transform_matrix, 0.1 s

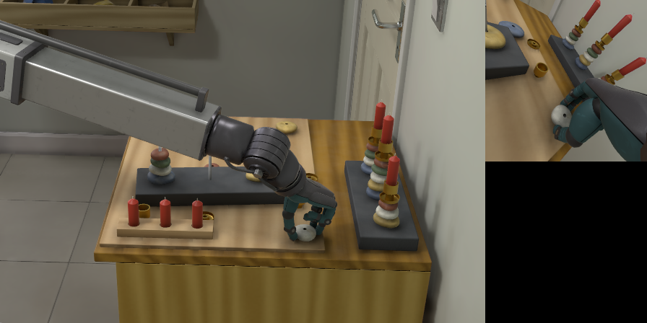R 864 -224 824, -1 0 -100, 90 43 0, 36, tips 15 18 122, 24 69 123, 6 69 123, -8 29 69, -16 31 59. Base. Camera 572 -1483 1667, 12 87 -48, 99 -12 3
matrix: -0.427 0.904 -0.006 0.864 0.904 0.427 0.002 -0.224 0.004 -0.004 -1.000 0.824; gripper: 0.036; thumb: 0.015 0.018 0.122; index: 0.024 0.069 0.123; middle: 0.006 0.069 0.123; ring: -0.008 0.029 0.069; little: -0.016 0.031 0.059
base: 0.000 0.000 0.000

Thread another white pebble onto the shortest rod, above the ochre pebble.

matrix: -0.427 0.904 -0.006 0.864 0.904 0.427 0.002 -0.224 0.005 -0.005 -1.000 0.839; gripper: 0.021; thumb: 0.017 0.037 0.118; index: 0.023 0.059 0.121; middle: 0.006 0.062 0.121; ring: -0.008 0.029 0.065; little: -0.017 0.030 0.058
